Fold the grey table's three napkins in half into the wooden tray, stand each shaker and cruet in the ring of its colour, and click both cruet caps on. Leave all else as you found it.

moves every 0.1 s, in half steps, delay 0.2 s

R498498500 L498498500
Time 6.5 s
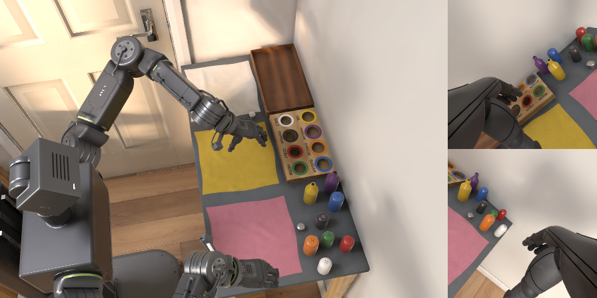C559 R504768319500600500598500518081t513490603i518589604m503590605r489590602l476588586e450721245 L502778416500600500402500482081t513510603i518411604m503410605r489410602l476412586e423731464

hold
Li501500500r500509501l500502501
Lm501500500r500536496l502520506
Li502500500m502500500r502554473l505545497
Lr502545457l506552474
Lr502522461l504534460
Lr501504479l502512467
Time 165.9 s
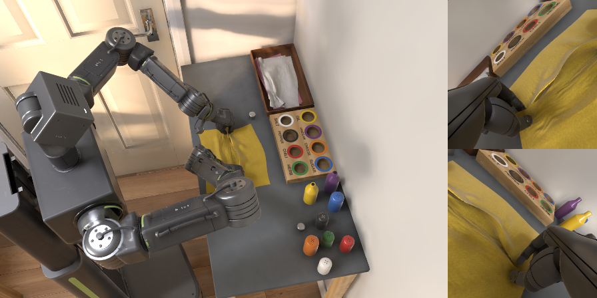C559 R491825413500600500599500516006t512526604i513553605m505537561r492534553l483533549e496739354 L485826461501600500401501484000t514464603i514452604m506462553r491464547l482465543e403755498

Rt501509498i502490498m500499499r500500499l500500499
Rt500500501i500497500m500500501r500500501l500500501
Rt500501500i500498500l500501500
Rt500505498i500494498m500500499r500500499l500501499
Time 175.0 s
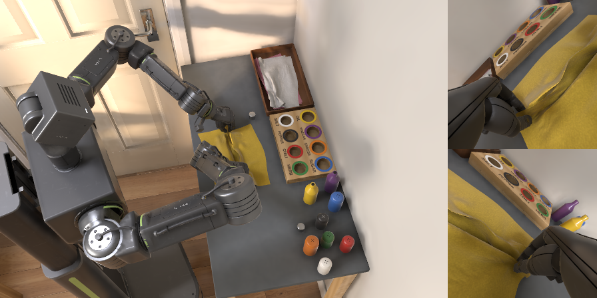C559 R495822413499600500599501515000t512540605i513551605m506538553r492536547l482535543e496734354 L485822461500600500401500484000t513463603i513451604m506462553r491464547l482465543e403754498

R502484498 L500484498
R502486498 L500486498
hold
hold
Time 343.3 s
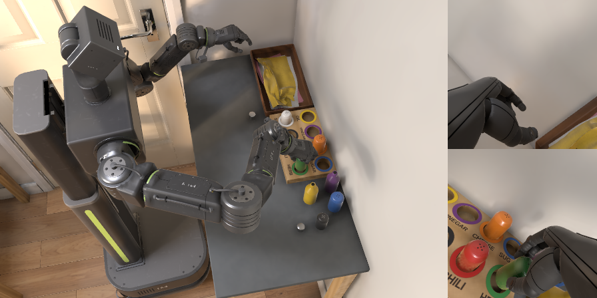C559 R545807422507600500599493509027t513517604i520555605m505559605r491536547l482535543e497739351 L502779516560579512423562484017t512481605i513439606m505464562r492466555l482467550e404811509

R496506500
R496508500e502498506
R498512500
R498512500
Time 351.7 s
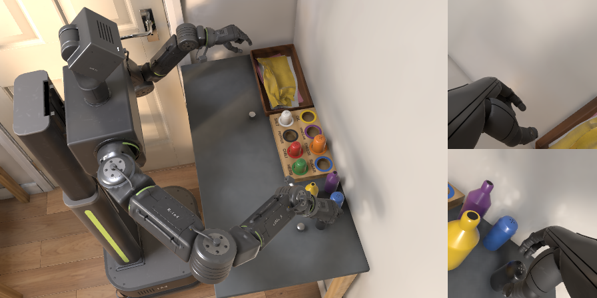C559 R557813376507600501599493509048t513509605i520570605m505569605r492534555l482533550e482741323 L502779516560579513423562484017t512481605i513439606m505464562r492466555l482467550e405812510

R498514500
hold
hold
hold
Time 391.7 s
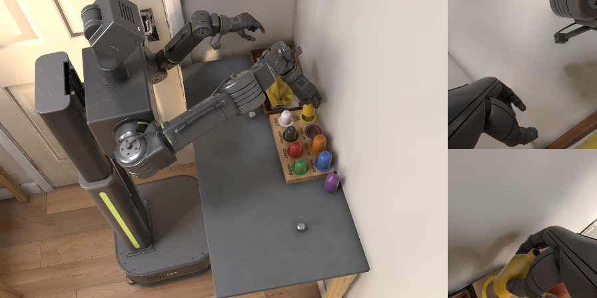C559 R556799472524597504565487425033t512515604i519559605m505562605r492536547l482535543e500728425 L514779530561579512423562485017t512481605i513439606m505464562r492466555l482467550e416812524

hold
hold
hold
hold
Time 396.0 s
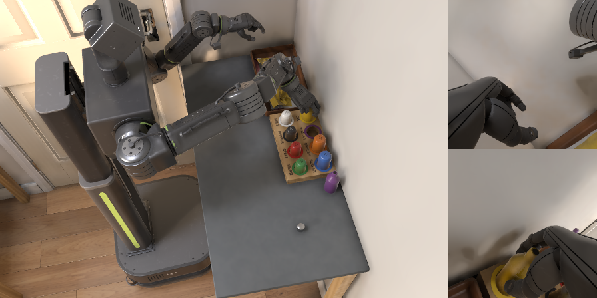C559 R556810472524597504565487425039t513512604i520563605m505564605r492536547l482535543e501738426 L513779530561579512423562485017t512481605i513439606m505464562r492466555l482467550e416812524

Rr500499505l500499504
Rt499500500
Rr500500503
R496500498l501500501
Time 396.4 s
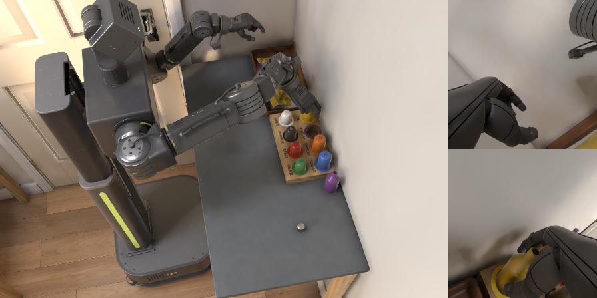C559 R556810472524597504565487425047t513509604i520569605m505569605r492534551l482532546e501738426 L513779530561579512423562485017t512481605i513439606m505464562r492466555l482467550e416812524

Rr500500502l501500501
R496498500r500500502
Rl500500501
hold
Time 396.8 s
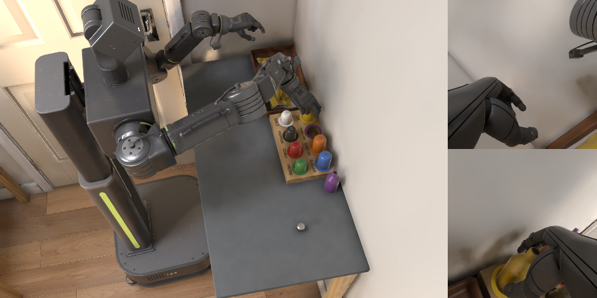C559 R556810472524597504565487425047t512509604i520569605m505569605r492534554l482533549e501738426 L513779530561579512423562485017t512481605i513439606m505464562r492466555l482467550e416812524

R498498498
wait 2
R498488498t500498500i500503500m500503500
R498476498e496478502
R498460498t500498500m500502500e496468502
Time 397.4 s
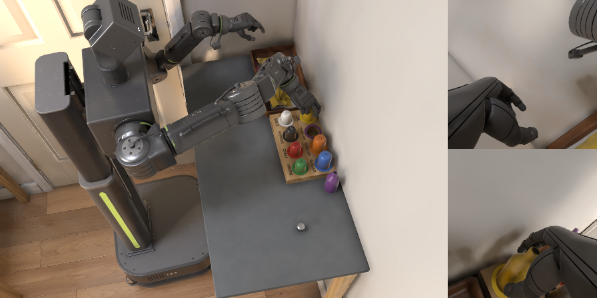C559 R556810472524597504565487425047t512509604i520569605m505569605r492534555l482533550e501738426 L513779530561579512423562485017t512481605i513439606m505464562r492466555l482467550e416812524

R498452498e494460502
R496442496e494454500
R496436494e494450496
R494434477e498440480
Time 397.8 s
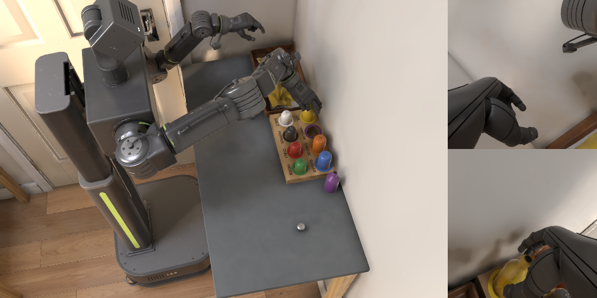C559 R556804472524597504565487426051t512508604i520572605m505572605r492534555l482533550e501734426 L513780530561579512423562485017t512481605i513439606m505464562r492466555l482467550e416812524

R493436459e503436462
R493448433e511438439
R495460411e516444419
R500474396
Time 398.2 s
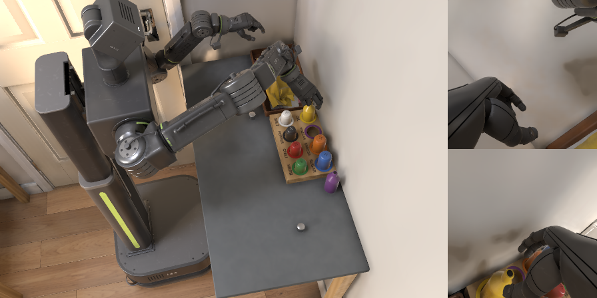C559 R555794469525597504565487426052t512508604i520572605m505572605r492534555l482533550e500724423 L513780530561579511423562485017t512481605i513439606m505464562r492466555l482467550e416812524

R507484388502502502500
R513492385502506500500
R515498385502508498500e509478414
R517498387502510498500e504480420
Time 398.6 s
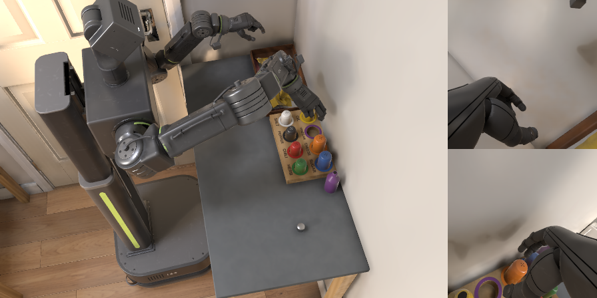C559 R556790453524597505565487425052t512508604i520572605m505572605r492534555l482533550e503716409 L514779530561579511423562485017t512481605i513439606m505464562r492466555l482467550e416812524

R517500389502512498500e502484424
R519498391504514498500e500488426
R518500393504514498500
R520500399504512498500
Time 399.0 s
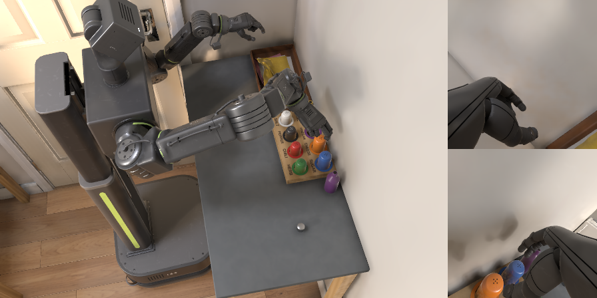C559 R559790435526596505561488422052t512508604i520572605m505572605r492534555l482533550e504712395 L513779530561579511423562485017t512481605i513439606m505464562r492466555l482467550e416812524

R522502403502512498500
R525508412502510500500
R529512418502510500500
R530520430
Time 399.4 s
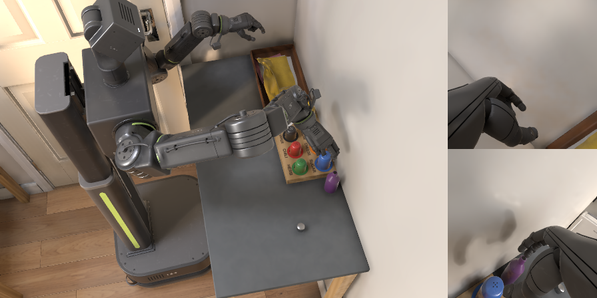C559 R562790419527596506555489417052t512508604i520572605m505572605r492534555l482533550e504711383 L514779530561579512423562485017t512481605i513439606m505464562r492466555l482467550e416812524

R527526442500506500500
R521532460
R514532475
R507524489
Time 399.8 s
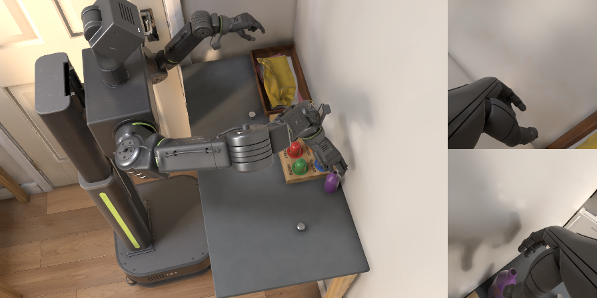C559 R567794408527596505552490415052t512508604i520572605m505572605r492534555l482533550e504714375 L514779529561579512423562486017t512481605i513439606m505464562r492466555l482467550e416812524

R500514494
R498504498
hold
hold
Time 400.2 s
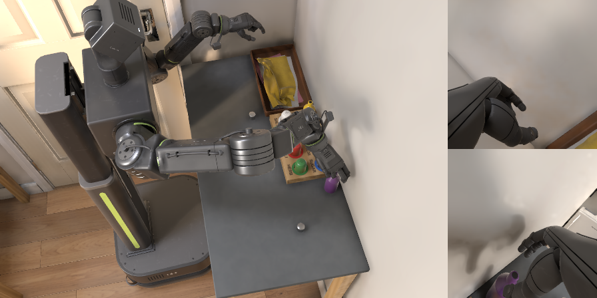C559 R569798406527596505551490415052t512508604i520572605m505572605r492534555l482533550e505717375 L514779530561579512423562485017t512481605i513439606m505464562r492466555l482467550e416812524

hold
hold
hold
R498498502
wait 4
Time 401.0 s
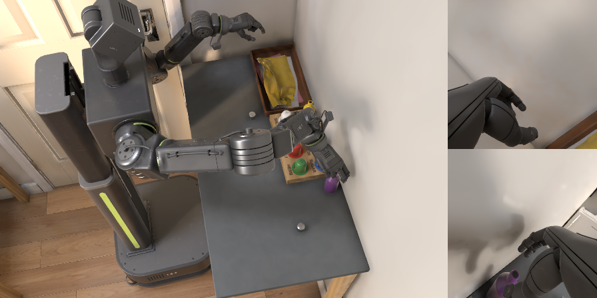C559 R569798406527596505551490415052t512508604i520572605m505572605r492534555l482533550e505717375 L514779530561579512423562485017t512481605i513439606m505464562r492466555l482467550e416812524

R498508498
R498516498
R498524498
R498528498502498498500e508526497
R498530500e509532493
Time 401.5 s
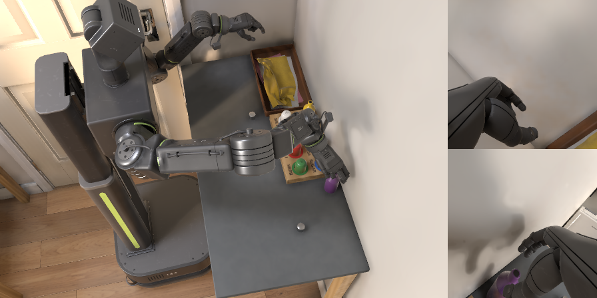C559 R569799406527596505551490415052t512508604i520572605m505572605r492534555l482533550e505718375 L513779530561579512423562485017t512481605i513439606m505464562r492466555l482467550e416812524

R498530500e509532493
R498530498500500500500e508530499
R498528498
R498528500
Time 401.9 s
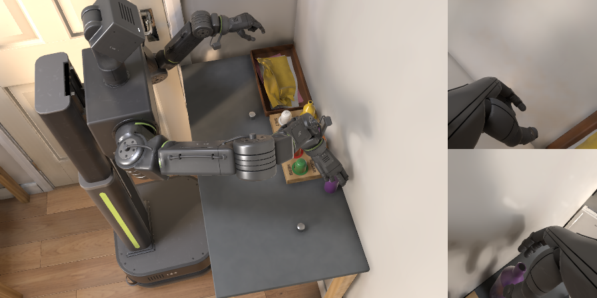C559 R569804406527596506552490415052t512508604i520572605m505572605r492534555l482533550e506722374 L514779530561579512423562485017t512481605i513439606m505464562r492466555l482467550e416812524

R498526500
R498526500
R498524500e506526500
hold
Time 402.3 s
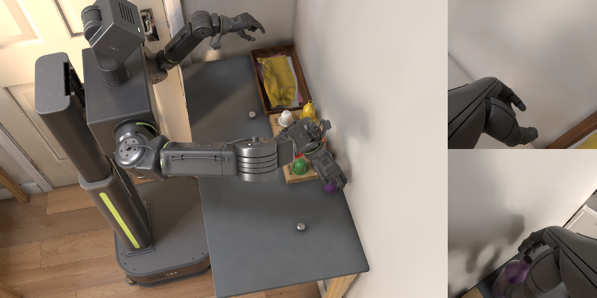C559 R569809406527596505552490415052t512508604i520572605m505572605r492534555l482533550e507725375 L514779530561579512423562485017t512481605i513439606m505464562r492466555l482467550e416812524

R498508498
hold
hold
hold
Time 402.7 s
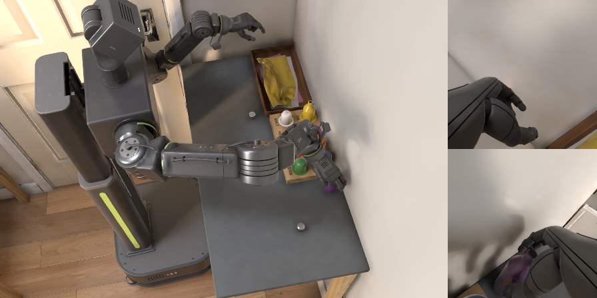C559 R569812406527596505552490415052t512508604i520572605m505572605r492534555l482533550e508728374 L514779530561579512423562485017t512481605i513439606m505464562r492466555l482467550e416812524

Rt500503500i500497500m500497500
Rt500505500i500495500m500495500
Ri500495500m500495500
Rt500505500i500495500m500495500
Rt500504500i500495500m500495500
Rt500504500i500495500m500495500
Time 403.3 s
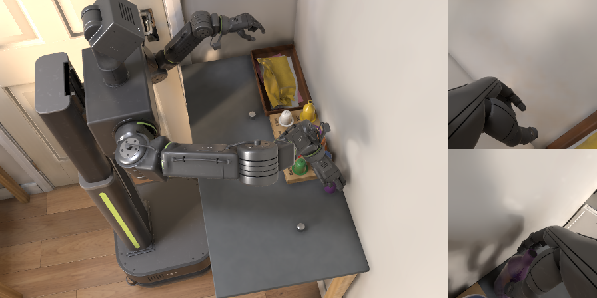C559 R569812406527596505552490415044t512511605i520567605m505568605r492534555l482533550e508728374 L514779530561579512423562485017t512481605i513439606m505464562r492466555l482467550e416812524

Rt500504500i500495500m500495500
Rt500499500i500495500m500499500
Ri500495500
Rt500505499i500499500m500497499
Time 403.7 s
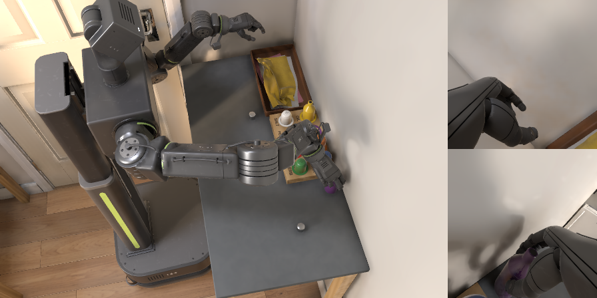C559 R569812406527596505552490415036t512513605i520562605m505563606r492534555l482533550e508728374 L514779530561579512423562485017t512481605i513439606m505464562r492466555l482467550e416812524

Rt501513498i499497499m500494498r500500498l500500499
Rt501516497i499496499m500493498l501500498
Rt501514498r500500497
Rt501514498i499494499m500492498l501500498
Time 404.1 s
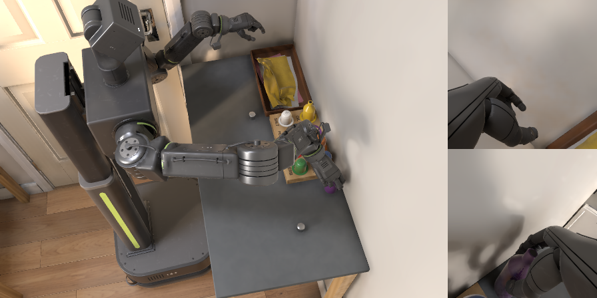C559 R569812406527596505552490415034t512514604i520560605m505562605r492534555l482533549e508728374 L514779530561579512423562485017t512481605i513439606m505464562r492466555l482467550e416812524

Rr500500498l500500498
Rt501514498i499493499r500500498l500500498
Rt501515497r500500498l500500498
Rr500500498
Rt501516497r500500498l500501498
Ri500493498m500491498r500500498
Rr500501498
Rl500501499
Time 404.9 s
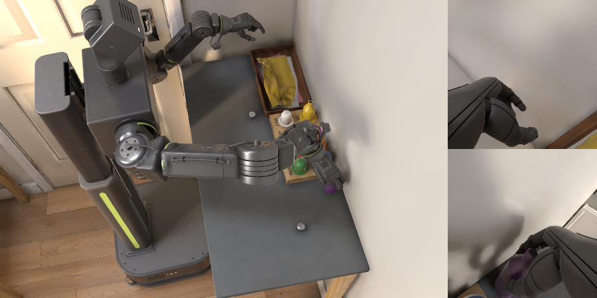C559 R569812406527596505552490415033t513515604i520560606m505561605r492533550l482533545e508728374 L514779530561579512423562485017t512481605i513439606m505464562r492466555l482467550e416812524

Rt501517496m500491497
Rr499501499l500501499
Rt501518496i499493498
Ri499492498
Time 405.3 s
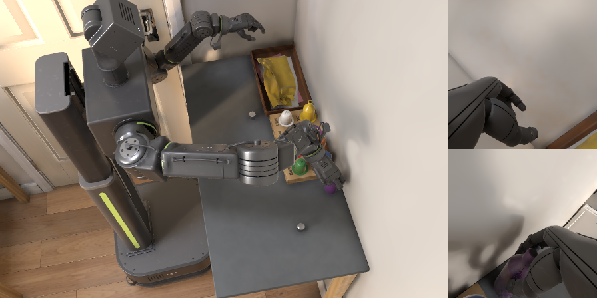C559 R569812406527596505552490415033t513515604i520560605m505561605r492534548l482535543e508728374 L514779530561579512423562485017t512481605i513439606m505464562r492466555l482467550e416812524

Rm500490497r500501499
R498492500t501519496
R496478500
R496462500
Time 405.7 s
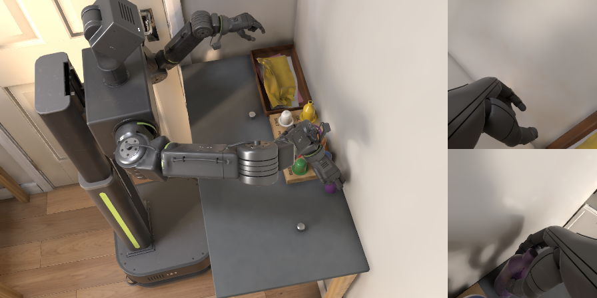C559 R569812406527596505552490415033t513515604i521559605m506561605r491535547l482535543e508728374 L514779530561579512423562485017t512481605i513439606m505464562r492466555l482467550e416812524

R494448500
R492438499
R492428497
R490422503e485456489
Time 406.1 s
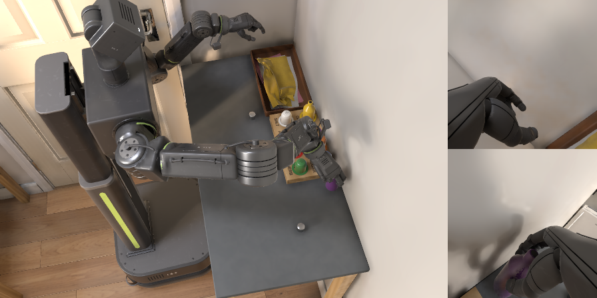C559 R568806406527596505552490415033t512515604i521559605m506561605r491536547l482535543e507726373 L514779530561579512423562485017t512481605i513439606m505464562r492466555l482467550e416812524

R485418511e484454495
R480420526500498500500e486454505
R476426544e488456519
R475442560500496500500e491454543
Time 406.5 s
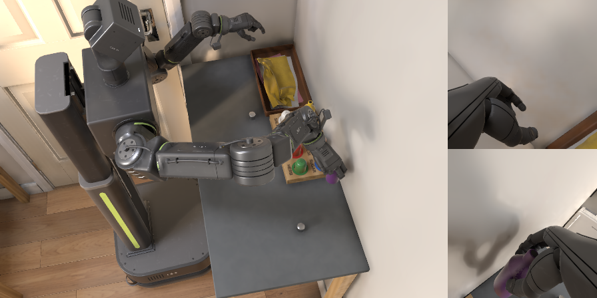C559 R567794407527596506552490415033t512515604i521559605m506561605r491536547l482535543e505719370 L514779529561579512423562486017t512481605i513439606m505464562r492466555l482467550e416812524

R476460574500494500500e495462560
R475476586500490500500e498468574
R476486594500488500500e498472582
R476490598500488500500e499482584
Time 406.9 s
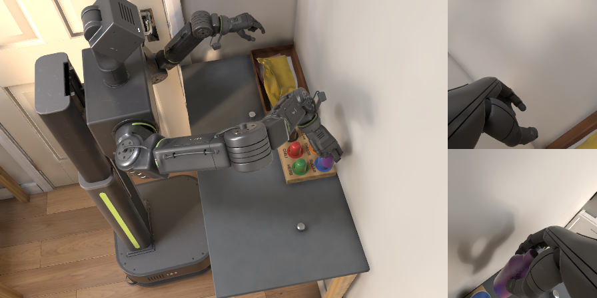C559 R563786417527596506554490416033t512515604i521559605m506561605r491536547l482535543e503712375 L514779529561579512423562485017t512481605i513439606m505464562r492466555l482467550e416812524

R476494600500490500500e500494582
R478498601500490500500e502506578
R482502601500492500500t503519496m499490497e504518579
R486508597500492500500e504524577
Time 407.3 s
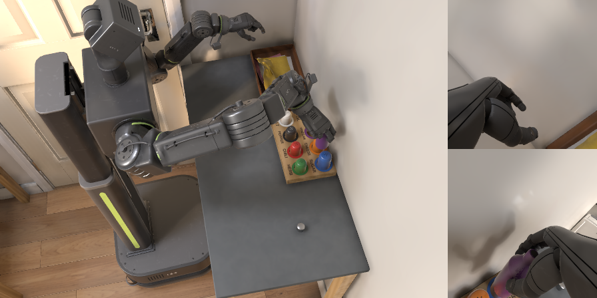C559 R560784433527596507559490420033t512515604i521559605m506561605r491536547l482535543e503708388 L514779530560579512423562485017t512481605i513439606m505464562r492466555l482467550e416812524

R491514592502494500500e502530574
R494526578
R499538560502496500500
R501546540
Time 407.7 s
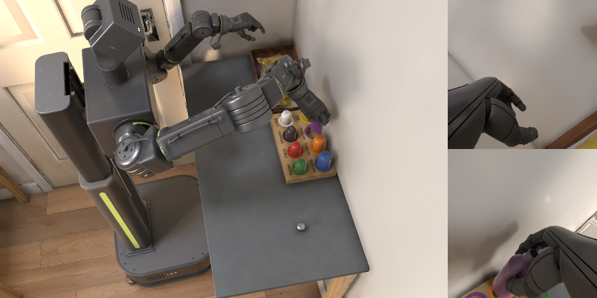C559 R558786448526596508562490422033t514515604i521559605m505561605r491536547l482535543e503711401 L514780530560579512423562485017t512481605i513439606m505464562r492466555l482467550e416812524

R502550524
R503550510t500519496
R502546504500500498500
R500542500
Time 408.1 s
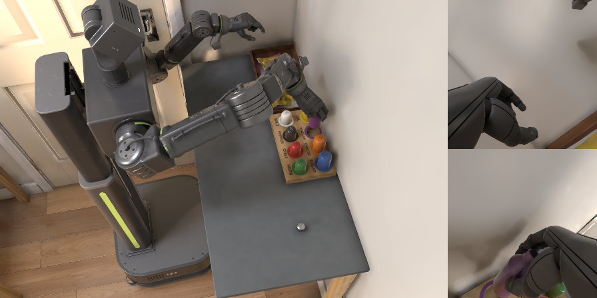C559 R558793455526596509563490423033t514515604i521559605m505561605r491536547l482535543e504718408 L514779530561579512423562485017t512481605i513439606m505464562r492466555l482467550e416812524

R500536498
R498528498
hold
hold
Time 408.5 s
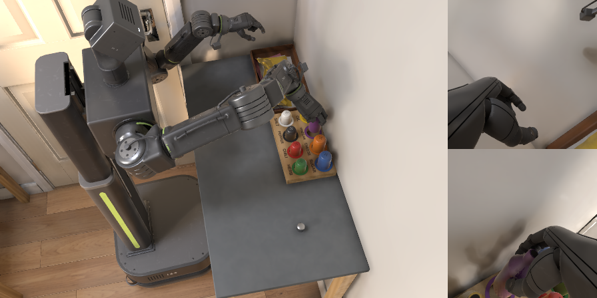C559 R559800456526596509563490423033t513515604i521559605m505561605r491536547l482535543e505723410 L514779530561579512423562485017t512481605i513439606m505464562r492466555l482467550e416812524

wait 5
R498496496
hold
hold
hold
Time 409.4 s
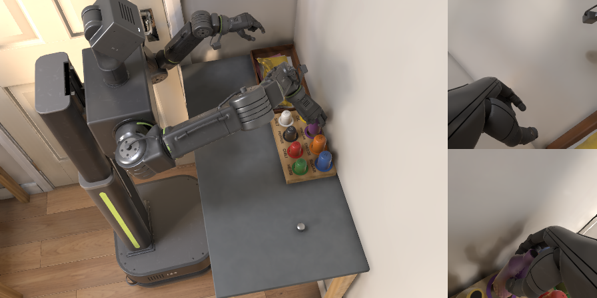C559 R559802456526596509563490423033t513515604i521559605m505561605r491536547l482535543e505724411 L514779530561579512423562485017t512481605i513439606m505464562r492466555l482467550e416812524

hold
R500500498502500502500
R500504498502500504500
R500506496504500506500
R498506496504500506500
R498506496
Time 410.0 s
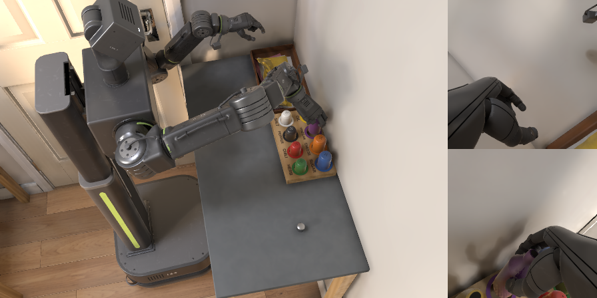C559 R559802456526596509563491423033t513515604i521559605m505561605r491536547l482535543e505725410 L513779530561579512423562485017t512481605i513439606m505464562r492466555l482467550e416812524

R498508498
R498512498500500502500
R498512498
R498512498
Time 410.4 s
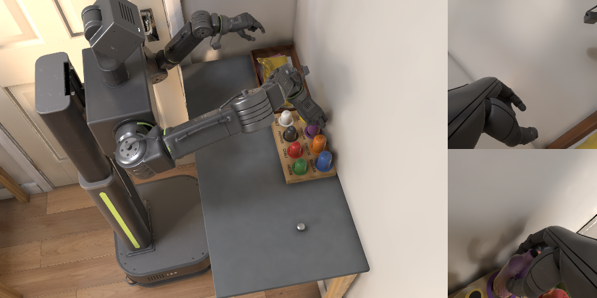C559 R559804456523597511563493423033t513515604i521559605m505561605r491536547l482535543e506726410 L514779530561579512423562485017t512481605i513439606m505464562r492466555l482467550e416812524

R498512498
R498512498
R498512498
R498512498
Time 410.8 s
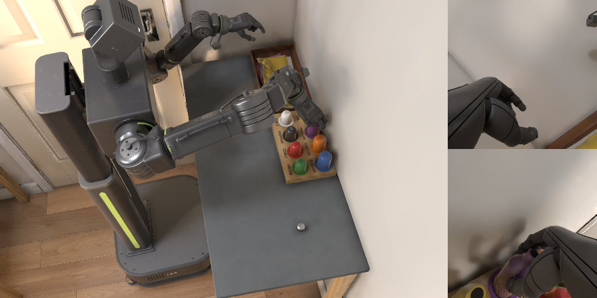C559 R559806456522597510564494423033t513515604i521559605m505561605r491536547l482535543e506727410 L514779530561579512423562485017t512481605i513439606m505464562r492466555l482467550e416812524

R498512498
R498512498
R498512498
R498512498
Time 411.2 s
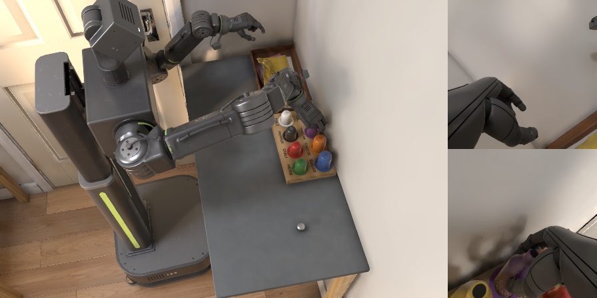C559 R559808456522597510564494423033t513515604i521559605m505561605r491536547l482535543e506729410 L514779530561579512423562485017t512481605i513439606m505464562r492466555l482467550e416812524

R498512498
hold
R498498498t499519496i498492499m500490497
hold
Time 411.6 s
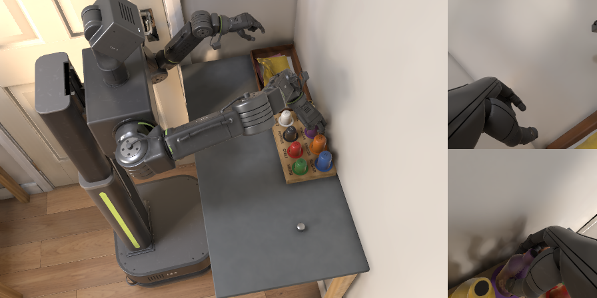C559 R559810456522597510563494423033t513515604i521559605m505561605r491536547l482535543e506730411 L513779530561579512423562485017t512481605i513439606m505464562r492466555l482467550e416812524

hold
hold
hold
hold
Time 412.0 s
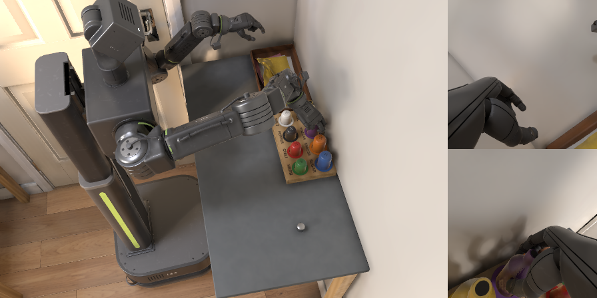C559 R559810456522597510563494423033t512515604i520559605m505561605r491536547l482535543e506730411 L514780530560579512423562485017t512481605i513439606m505464562r492466555l482467550e416812524

Rt501512498i499495499m500494498
Rt500502500i500499500m500499500
Rt500499500i500501500m500501500
Rt500499500i500502500m500501500
Rt500499500i500502500m500502500
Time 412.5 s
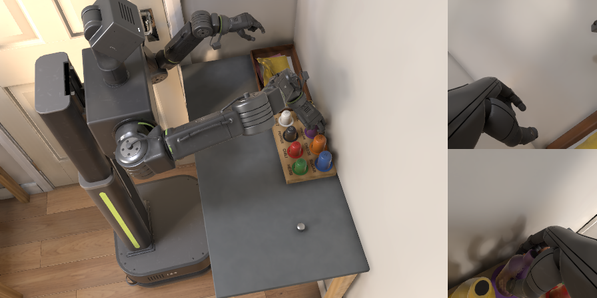C559 R559810456522597510564494423034t512514605i520559605m505561605r491536547l482535543e506730411 L513779530561579512423562485017t512481605i513439606m505464562r492466555l482467550e416812524

Rt500498500i500503500m500503500
Rt500495500i500508500m500506500r500500501l500499502
Ri500507500r500499503l500499503
Rt501499500r500498506l500498505
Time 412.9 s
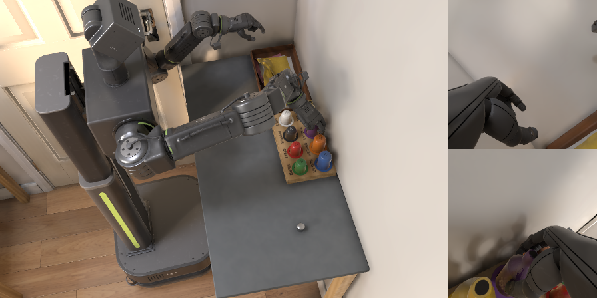C559 R559810456522597510564494423039t512512605i520562606m505564605r491536547l482535543e506730411 L513779530561579512423562485017t512481605i513439606m505464562r492466555l482467550e416812524

hold
Rl500500503
R496498498r500500502l501500501
R496498500r500500502l501500501
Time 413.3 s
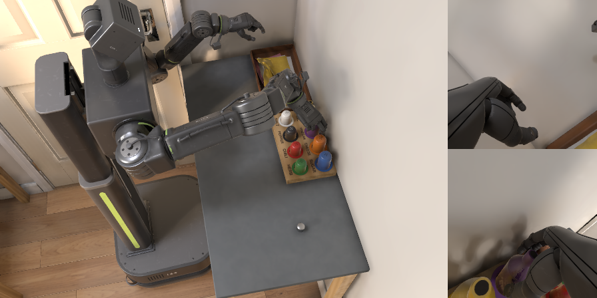C559 R559810456522597510564494423047t512509605i520569606m505569605r492534552l481533547e506730411 L513779530561579512423562485017t512481605i513439606m505464562r492466555l482467550e416812524

hold
Rr500500502l500500501
Rl500500501
hold
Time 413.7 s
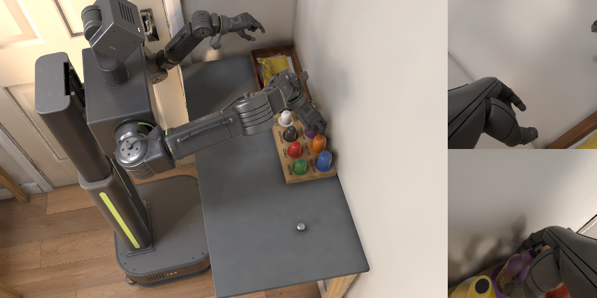C559 R559810456522597510564494423047t513509605i520569606m505569605r492534555l482533549e506730411 L513779530561579512423562485017t512481605i513439606m505464562r492466555l482467550e416812524

hold
R498486498
R498474498
R498460498
R498450498
R496440498
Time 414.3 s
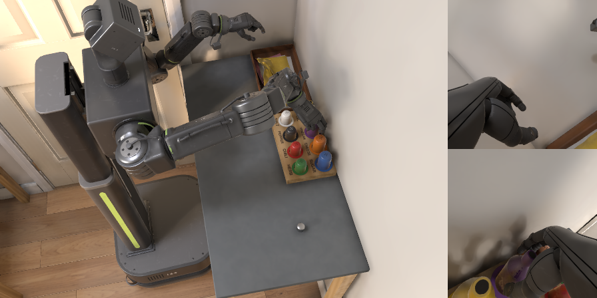C559 R559809456522597510564494423047t513509605i520569606m505569605r492534555l482533550e506729410 L514779530561579512423562485017t512481605i513439606m505464562r492466555l482467550e416812524

R494434494
R486436475500496500500e495448467
R478446448498492500500e494442445
R470462419498488502500e494440421
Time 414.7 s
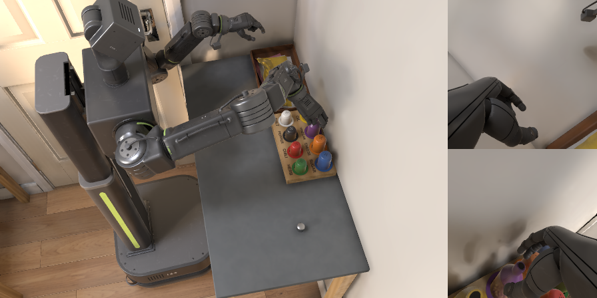C559 R558800456522597510563494423047t513509605i520569606m505569605r492534555l482533550e506724408 L514779530561579512423562485017t512481605i513439606m505464562r492466555l482467550e416812524

R466474399496486504500
R463486385498482504500
R462494375498482504500
R464502369500480504500e480472370
